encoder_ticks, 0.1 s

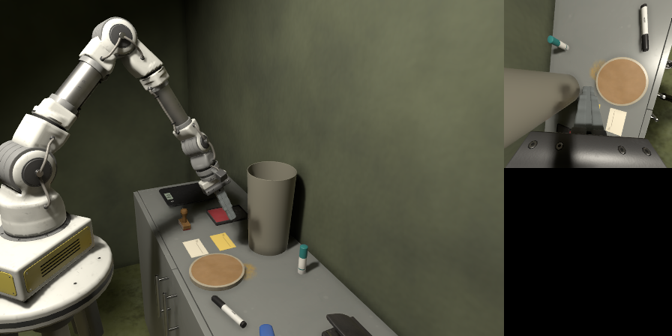R joints 17 40 -21 116 -29 8 -50, 401 -340 183, 12 -41 -90, -70 61 -37, 0. Torso joints 417. Camera -599 -723 783, 88 28 -38, 32 -95 3
2244,2503,1812,3371,1722,2136,1482,0,417

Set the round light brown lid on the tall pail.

2125,2611,1701,3413,1839,2027,1657,0,417
